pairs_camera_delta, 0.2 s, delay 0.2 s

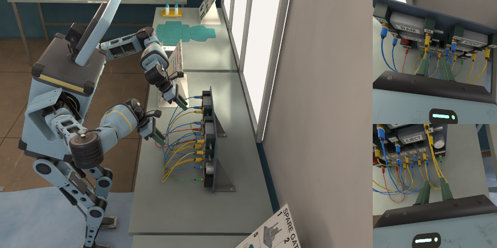R -104 71 1490, 58 63 52, 6 60 -80, 26. L -8 -85 1614, 62 63 47, -1 61 -79, 26. Base. Camera 1218, 1 -80 -61

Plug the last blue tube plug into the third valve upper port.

R: position x=-13 y=-24 z=-8 rotation rx=+0.1 ry=-3.7 rz=+1.3 | L: position x=-31 y=-57 z=+70 rotation rx=+0.1 ry=-0.5 rz=+3.4 | base forward=+0 left=+0 turn_left=+0.0
